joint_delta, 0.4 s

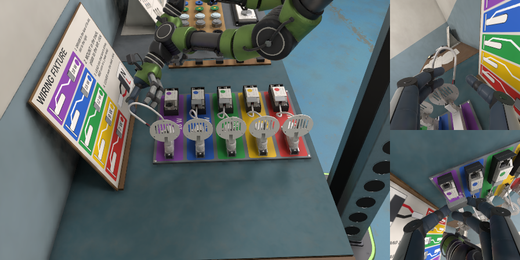R joints -2 10 87 -152 64 15, 568 -75 138, -14 60 -79, -98 3 19, 11, tips 0 -15 143, 12 27 147, -12 0 139. L joints -26 25 53 119 77 -15, 597 204 170, -6 98 -20, 82 -7 -56, 40, tips 0 29 145, 12 -27 146, -12 -28 146. Torso joints 743. Base. Camera 339 898 764, 12 -72 -69, -99 -14 -3

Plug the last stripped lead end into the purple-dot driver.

R500500500501500499489t500522490i500463484m500500501 L500500501500500500501t500501500i500500500m500500500 B500500500
